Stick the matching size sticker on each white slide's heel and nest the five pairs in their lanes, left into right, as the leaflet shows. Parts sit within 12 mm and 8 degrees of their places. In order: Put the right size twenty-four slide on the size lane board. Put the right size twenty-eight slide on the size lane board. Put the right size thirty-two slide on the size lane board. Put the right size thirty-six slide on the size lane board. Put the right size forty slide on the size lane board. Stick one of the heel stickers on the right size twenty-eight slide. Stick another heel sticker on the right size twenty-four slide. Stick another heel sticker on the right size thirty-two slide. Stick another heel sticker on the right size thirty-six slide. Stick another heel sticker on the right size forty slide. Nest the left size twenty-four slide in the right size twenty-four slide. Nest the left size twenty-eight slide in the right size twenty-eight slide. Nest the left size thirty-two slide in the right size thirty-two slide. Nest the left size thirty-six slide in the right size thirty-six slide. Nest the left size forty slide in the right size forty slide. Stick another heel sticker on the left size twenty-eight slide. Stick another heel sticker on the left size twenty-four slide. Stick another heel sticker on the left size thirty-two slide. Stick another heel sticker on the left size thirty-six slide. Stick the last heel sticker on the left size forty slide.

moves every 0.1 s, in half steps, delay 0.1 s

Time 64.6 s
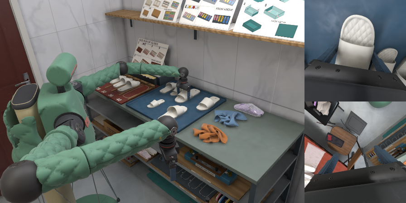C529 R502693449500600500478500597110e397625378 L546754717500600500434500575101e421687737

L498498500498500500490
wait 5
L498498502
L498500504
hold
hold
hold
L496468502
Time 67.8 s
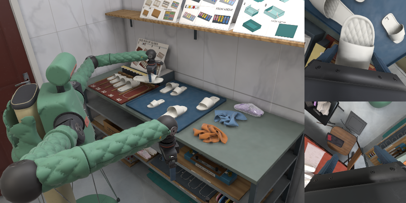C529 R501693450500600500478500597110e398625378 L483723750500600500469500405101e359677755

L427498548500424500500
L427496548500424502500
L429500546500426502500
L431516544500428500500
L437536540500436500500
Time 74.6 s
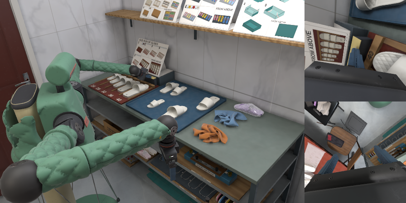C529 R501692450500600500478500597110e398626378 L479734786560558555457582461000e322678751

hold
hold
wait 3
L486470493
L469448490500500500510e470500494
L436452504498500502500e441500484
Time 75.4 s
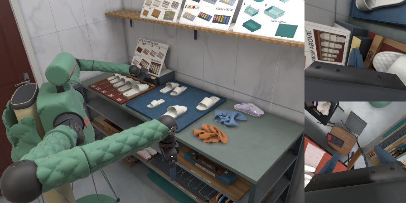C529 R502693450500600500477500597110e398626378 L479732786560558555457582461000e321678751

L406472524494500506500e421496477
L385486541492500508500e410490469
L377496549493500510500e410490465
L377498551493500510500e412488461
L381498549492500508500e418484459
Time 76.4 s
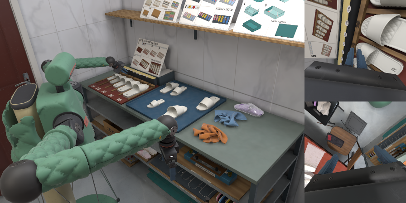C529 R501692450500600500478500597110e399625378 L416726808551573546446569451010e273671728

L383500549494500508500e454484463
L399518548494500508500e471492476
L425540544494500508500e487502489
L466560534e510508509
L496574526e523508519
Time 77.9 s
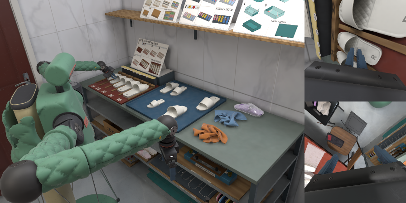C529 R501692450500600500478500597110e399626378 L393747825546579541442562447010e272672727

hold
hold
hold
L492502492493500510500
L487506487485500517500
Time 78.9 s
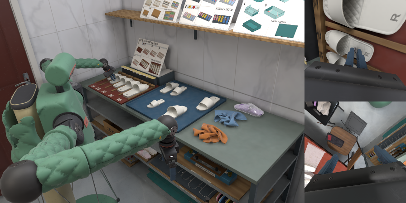C529 R501692450500600500478500597110e399626378 L389750821527593525431537438010e279668732

L490504491474500531500e560502536
L492502494474500531500e558506532
L494500494476500527500
L496502494483500519500
L494504494491500511500
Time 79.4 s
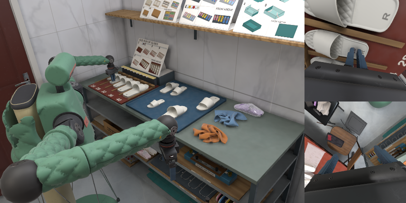C529 R502692450500600500477500597110e399626378 L387752820499600499426499433011e295669741

L494502494
L494498496500500502503
hold
L498498498500500500500
L498500498
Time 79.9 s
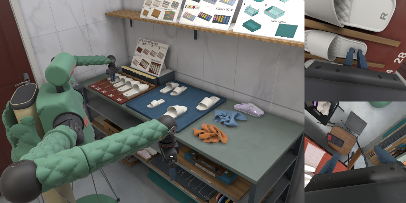C529 R501692450500600500478500597110e398626378 L387753819496600496426494433013e295669741

L498502498
L496504496
L496504496500500500505
L496502496
L496502496
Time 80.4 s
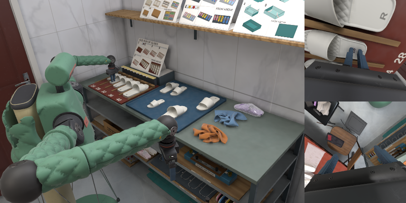C529 R501693450500600500478500597110e399626378 L386753818496600497426495433018e295669741

hold
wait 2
L498494498
L498486498500500500500
L494484494506500492500
L489488487515500485523
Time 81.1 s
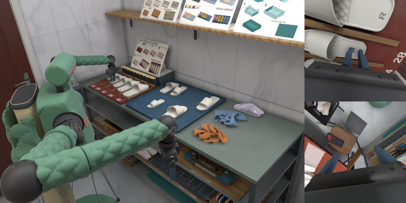C529 R501692450500600500478500597110e399626378 L386752818497600497426496433018e293668740

L485492485517500481500
L487496487515500481527
L492498494509500489500
L498500498
L500508498
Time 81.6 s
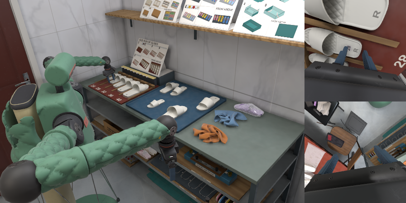C529 R501692450500600500478500597110e399626378 L384751816510599509427513433045e283666735

L498514498e502508502
L498516498
L498514498502500498500
hold
hold
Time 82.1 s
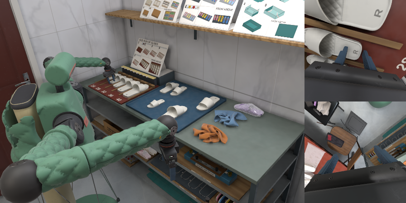C529 R501693450500600500477500597110e399625378 L383754816511599510427515433047e283667734

hold
L498510498
hold
hold
L498494498
L498474498498500502500
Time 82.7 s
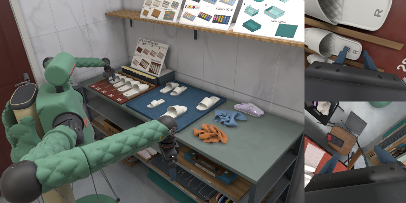C529 R501693450500600500478500597110e399626378 L383754816511599510427515433046e283667734

L498442498502500496500
L500410498509500490500e473494482
L512390497515500485500e469502480
L534384494519500479491e473506482
L574418494524500471500e488510493
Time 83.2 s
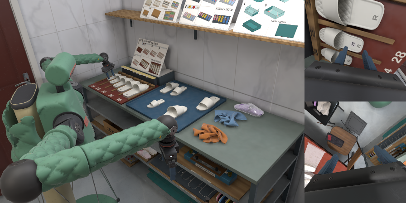C529 R501692450500600500478500597110e398626378 L385737816517597516428524435045e277666730

L610462497528500468500e510518509
L632486496532500464500e525524520
L635496494532500464500e535518524
L635496492532500464500e542522529
L625500491530500466500e550524531
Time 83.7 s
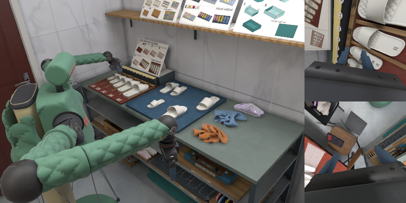C529 R502692450500600500478500597110e399625378 L414726816544580540441560446036e280670733

L610504497526502469500e552522531
L592514506519502477500e556522531
L563518514513500487500e550516527
L543528517
L521514509502500496500
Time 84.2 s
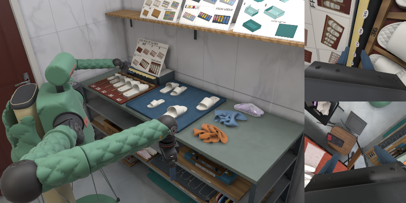C529 R502692450500600500477500597110e399625378 L442730818560558555457581461036e295676742

L504504502
L496496498
hold
hold
hold
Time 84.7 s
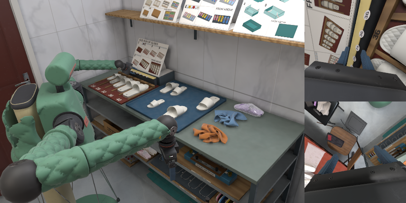C529 R501692450500600500478500597110e398625378 L444731819561557555458582461036e296676742

L508504504
L513508511
L513508509
L506504506
L504500504
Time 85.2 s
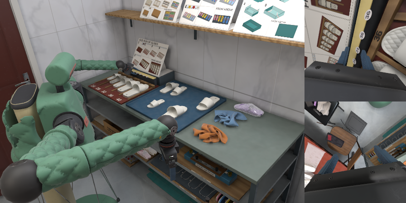C529 R501692450500600500478500597110e399625378 L447734821561558555458582461036e299677743

L502498500
hold
hold
L498496498502500500464
hold
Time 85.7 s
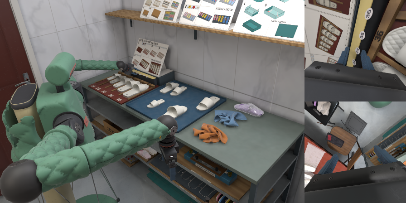C529 R501692450500600500478500597110e398625378 L447734821561557555458582461036e300677744

L498494498500500500500
L500494498
hold
hold
hold
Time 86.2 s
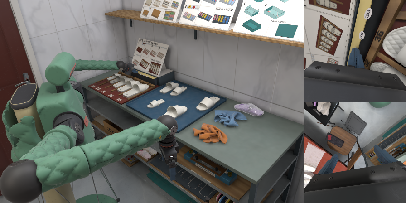C529 R501692450500600500478500597110e398625378 L447734821560557555458582461000e300677744

hold
hold
hold
L496494498
hold
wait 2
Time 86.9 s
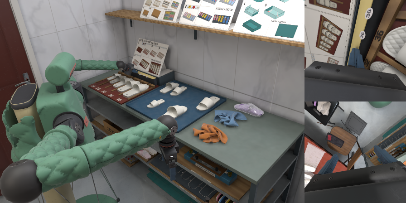C529 R501692450500600500478500597110e398625378 L447734821560557555458582461000e300677744

L487470489
L467446486498500502510
L430452502496500506500e447490475
L399472520494500508500e444486471
L376486533489500509500e434484464
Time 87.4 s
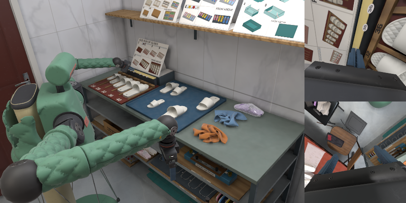C529 R501693450500600500477500597110e398625378 L436726821559560554455580459010e292675740

L372494536489500511500e440482464
L369498540489500513500e448480467
L371500540489500513500e452486467
L369494540489500511500e454492467
L374498537489500513500e462498472
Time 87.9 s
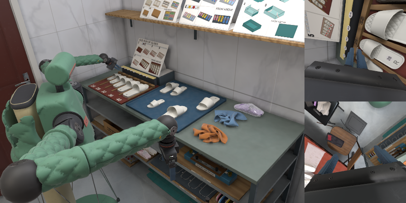C529 R501693450500600500478500597110e399625378 L401726832551572547447570452010e276670730

L390516537489500511500
L414540537491500510500
L458562532496500506500
L494574526e525514520
L513572519e531518524
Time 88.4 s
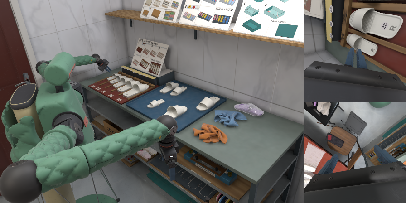C529 R501692450500600500478500597110e399626378 L380739842546579541442562447010e272672728

L513556511e527512520
Re500498500 L506528504e517506513
L500506498e506504504
L496494498
hold
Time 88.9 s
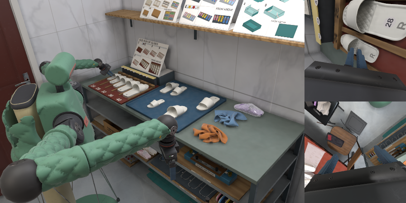C529 R501692450500600500477500597110e399625378 L382747844546579542442562447010e275674730

hold
hold
L500496498
L500496498
hold
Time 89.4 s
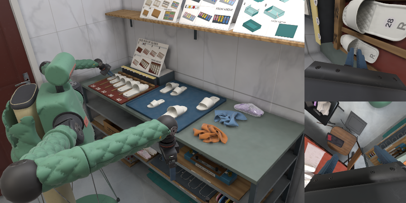C529 R501692450500600500478500597110e399626378 L382747844546579542442562447010e276674730

hold
L492500494491500510500
L487506487485500517500
L487510485481500523500
L487510485476500527500
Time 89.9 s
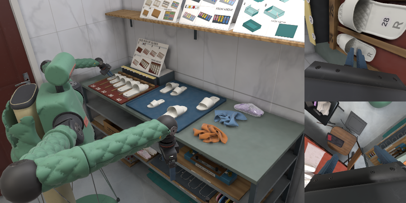C529 R501692450500600500478500597110e399626378 L380749843539585535437552443010e277672731

L489506487474500529500
L487504487474500531500e550496529
L491504489474500531500e556502531
L492502492472500530500e564506534
L492502494474500531500
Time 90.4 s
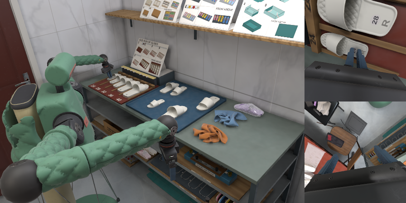C529 R501692450500600500478500597110e399625378 L377752840511599509427514434010e292670740

L492502494476500527500
L494502494483500519500
L494502494491500511500
hold
L496500496500500500503
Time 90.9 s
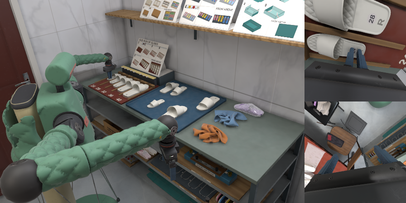C529 R501692450500600500477500597110e398625378 L376753839496600496426494433011e302671744

hold
hold
L500500498
L500502498
L498504496
